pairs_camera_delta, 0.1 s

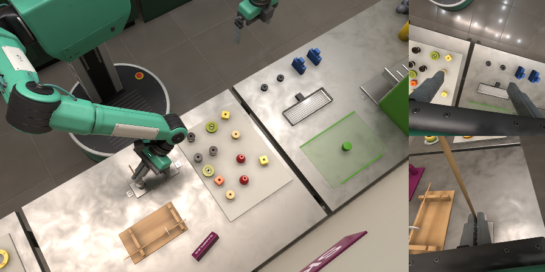R -212 130 1072, -57 73 38, -68 -68 26, 3. L 145 -320 1018, -2 39 92, 78 -57 26, 110. Base. Camera 1936, 2 -39 -92

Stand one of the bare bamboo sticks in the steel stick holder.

R: position x=+0 y=+4 z=+9 rotation rx=-0.1 ry=+0.0 rz=-0.1 grip=-3 | L: position x=+0 y=+0 z=+0 rotation rx=+0.0 ry=+0.1 rz=+0.0 | base forward=+0 left=+0 turn_left=+0.0
